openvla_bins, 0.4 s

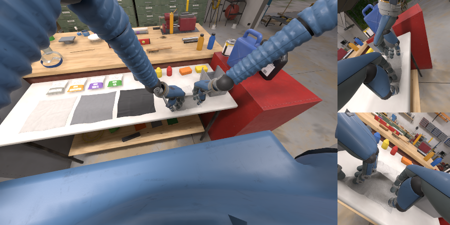R 222 -97 864, 0 57 82, -24 -79 56, 24, tips 26 50 198, 37 100 200, 7 99 200, -22 100 194. L 48 -39 823, 0 57 82, -75 54 -37, 24, tips 26 -50 197, 37 -100 199, 7 -99 199, -22 -99 193. Camera 1473, 0 -58 -81

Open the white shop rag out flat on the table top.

130 134 123 128 128 128 70 128 120 129 128 134 128 128 133 128 128 133 128 125 133 124 128 128 128 67 129 136 127 128 124 128 128 122 128 128 122 128
